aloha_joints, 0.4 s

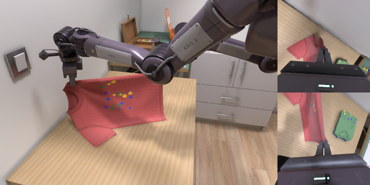R joints 10 5 -36 105 -15 -86 -9, 483 13 212, 40 11 -91, 82 -49 30, 4. L joints 40 2 20 60 9 -83 33, 682 350 215, 30 -8 -95, 82 -49 30, 4. Torso joints 900. Base. Camera -60 641 595, 64 -58 -51, -67 -74 -1
[0.697, 0.041, 0.343, 1.049, 0.157, -1.449, 0.568, 0.04, 0.173, 0.093, -0.637, 1.827, -0.266, -1.505, -0.154, 0.04, 0.900, 0.000, 0.000, 0.000]

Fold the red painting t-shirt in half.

[0.679, 0.030, 0.397, 1.179, 0.206, -1.459, 0.605, 0.00, 0.266, 0.035, -0.553, 1.774, -0.362, -1.483, -0.296, 0.03, 0.900, 0.000, 0.000, 0.000]
